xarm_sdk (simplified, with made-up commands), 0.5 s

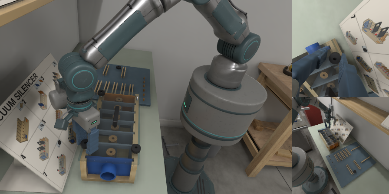R 534 432 131, 0 0 -100, 83 -56 0, 38. Base. Camera 353 820 621, 2 -81 -58, -98 -12 14
arm.set_servo_cartesian([534.0, 431.6, 130.9, 179.8, 0.1, 56.2])
arm.set_gripper_position(356)
base.move(0.0, 0.0, 0.0)

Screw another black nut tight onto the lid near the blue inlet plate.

arm.set_servo_cartesian([539.2, 442.5, 130.7, 179.9, -0.1, 100.9])
base.move(0.1, 0.1, 0.0)
